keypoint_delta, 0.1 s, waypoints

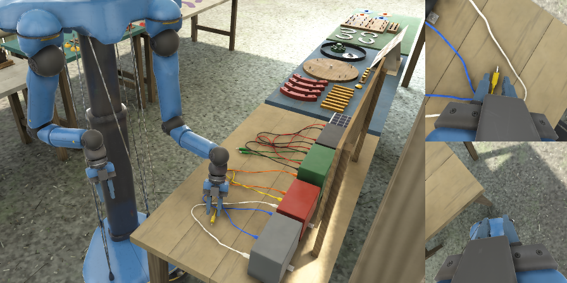R -363 962 1004, 20 91 -35, -87 0 -50, 30. L 40 1033 1009, -6 91 -40, -99 0 16, 30. Base. Camera 1079, 2 57 82, 100 -4 0

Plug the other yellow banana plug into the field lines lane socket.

R500500500 L501522498494501503502501499 B500500500
